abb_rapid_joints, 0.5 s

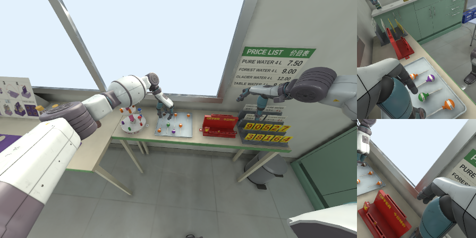R joints 61 95 -51 127 -117 44 -142, 570 -438 265, 10 1 -100, 98 15 10, 119, tips 21 -14 152, 30 130 154, 6 130 154. L joints 90 16 -82 55 107 -84 -68, 752 -5 80, -19 18 -96, 33 94 11, 22, tips 22 -28 153, 23 -87 155, 9 -54 93. Torso joints 509. Base. Camera 174 -12 678, 67 -10 -74, -15 -99 0
T_ROB_R: MoveAbsJ [61.3,95.1,-51.0,127.3,-116.9,43.9,-142.5], vmax, fine, tool0;
T_ROB_R: g_MoveTo 119.0;
T_ROB_R: Set_thumb [21.3,-13.6,151.9];
T_ROB_R: Set_index [29.9,129.6,153.6];
T_ROB_R: Set_middle [5.8,130.3,154.5];
T_ROB_L: MoveAbsJ [90.1,15.7,-81.6,55.4,106.6,-83.8,-68.5], vmax, fine, tool0;
T_ROB_L: g_MoveTo 21.8;
T_ROB_L: Set_thumb [21.8,-28.5,153.5];
T_ROB_L: Set_index [22.5,-87.4,154.5];
T_ROB_L: Set_middle [8.8,-54.0,92.9];
Set_torso [509.0];
Set_base [0.0,0.0,0.0];

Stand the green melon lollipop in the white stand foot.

T_ROB_R: MoveAbsJ [61.3,95.1,-51.0,127.3,-116.9,43.8,-142.5], vmax, fine, tool0;
T_ROB_R: Set_thumb [21.2,-13.5,151.9];
T_ROB_R: Set_index [30.0,129.5,153.6];
T_ROB_R: Set_middle [5.7,130.2,154.5];
T_ROB_L: MoveAbsJ [89.3,9.5,-79.8,43.0,110.6,-92.2,-80.4], vmax, fine, tool0;
T_ROB_L: g_MoveTo 21.5;
T_ROB_L: Set_index [22.5,-87.3,154.5];
T_ROB_L: Set_middle [8.8,-54.1,93.1];
